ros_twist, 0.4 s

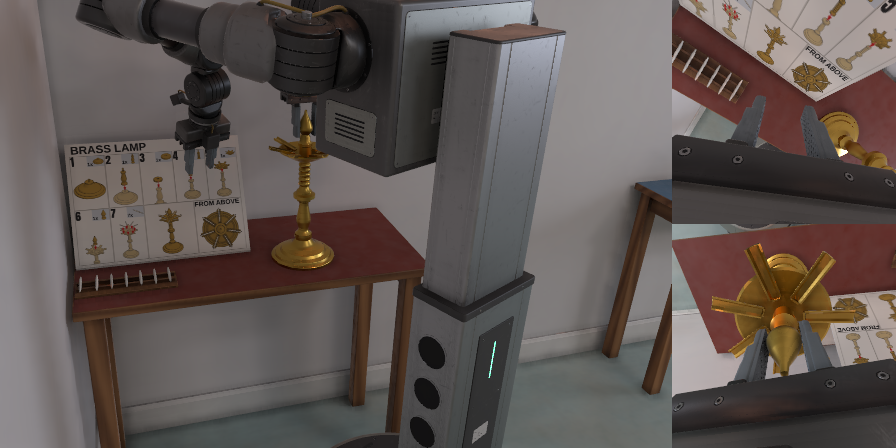R 447 -70 1031, 0 1 -100, 28 96 0, 35. L 547 158 965, 34 -7 -94, -4 -100 6, 42. Base. Camera -706 910 1496, 66 -62 -42, -67 -74 4

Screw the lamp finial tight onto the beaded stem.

right_twist: {linear: {x: 0.001, y: 0.000, z: -0.001}, angular: {x: 0.00, y: 0.00, z: -0.54}}
right_gripper: {position: 0.024}
left_twist: {linear: {x: 0.000, y: 0.000, z: 0.000}, angular: {x: 0.00, y: 0.00, z: 0.00}}
left_gripper: {position: 0.042}
cmd_vel: {linear: {x: 0.000, y: 0.000}, angular: {z: 0.000}}
